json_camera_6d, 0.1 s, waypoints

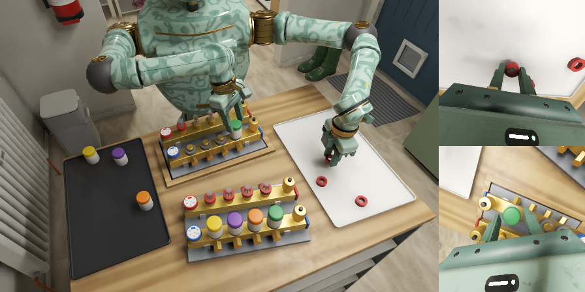R 47 -71 886, 26 71 65, -56 66 -50, 49. L 337 36 892, 4 63 78, 19 76 -63, 29. Base. Camera 767, -4 -63 -78
{"right": {"position": [0.047, -0.071, 0.886], "rotation": [0.790, 0.235, -0.566, -0.557, 0.661, -0.503], "gripper": 0.049}, "left": {"position": [0.337, 0.036, 0.892], "rotation": [0.982, -0.168, 0.089, 0.187, 0.758, -0.625], "gripper": 0.029}, "base": [0.000, 0.000, 0.000]}

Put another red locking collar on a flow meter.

{"right": {"position": [0.032, -0.085, 0.852], "rotation": [0.789, 0.233, -0.568, -0.558, 0.658, -0.505], "gripper": 0.049}, "left": {"position": [0.310, 0.006, 0.867], "rotation": [0.981, -0.175, 0.086, 0.189, 0.756, -0.627], "gripper": 0.000}, "base": [0.000, -0.001, 0.000]}
